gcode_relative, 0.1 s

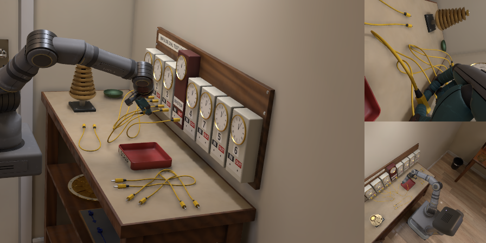R 533 -50 142, 48 4 -88, -8 100 0, 1, tips 15 29 90, 16 47 92, 6 38 51. Base. Camera -126 -1753 760, 40 86 -33, 92 -39 9

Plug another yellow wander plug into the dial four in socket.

G91 G1 X-0.5 Y-1.1 Z-0.1 A0.0 B0.0 C0.0 S0.0
M100 (thumb) 0.5 -1.1 1.1
M100 (index) 0.4 1.1 1.1
M100 (middle) 0.0 0.0 1.4
